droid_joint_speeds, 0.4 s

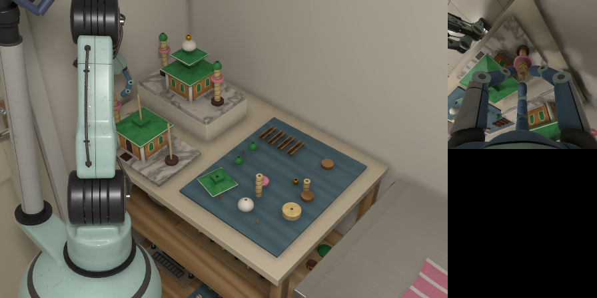R joints -53 28 93 -7 55 32, 313 420 152, 0 0 -100, 91 42 0, 29, tips 0 -22 147, 19 11 147, -21 12 147. Torso joints 279. Base. Camera -419 -787 1180, 52 53 -67, 71 -70 0

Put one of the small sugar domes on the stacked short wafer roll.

[0.38, -0.03, -0.02, 0.04, 0.00, -0.41, 0.67, 0.000, -0.007, 0.000, 0.005, 0.002, 0.000, -0.003, 0.002, 0.000, 0.000, 0.000, 0.000, 0.000]
